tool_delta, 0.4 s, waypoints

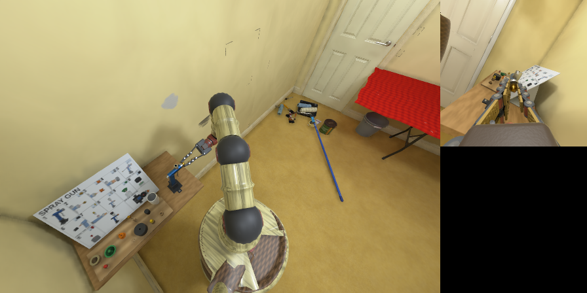R -205 806 481, -67 0 -74, -62 -54 57, 16. Base. Camera 957, 0 80 60, 100 0 0

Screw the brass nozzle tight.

R500500500500500506512 B500500500
